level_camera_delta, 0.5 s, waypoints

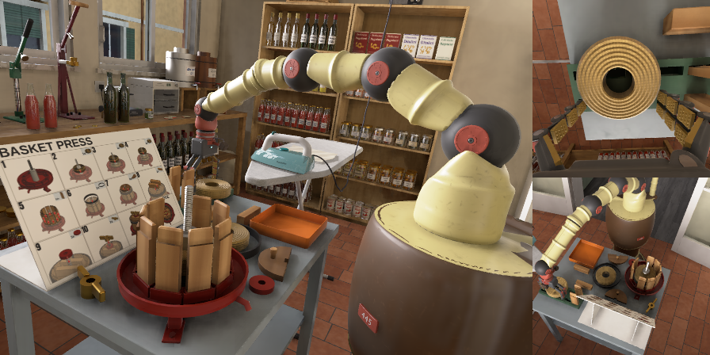R -186 417 1201, 0 100 0, -45 0 -89, 132. Base. Camera 460, 3 29 96, 99 -11 0

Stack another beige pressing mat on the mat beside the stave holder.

R504414476500508500500 B500500500
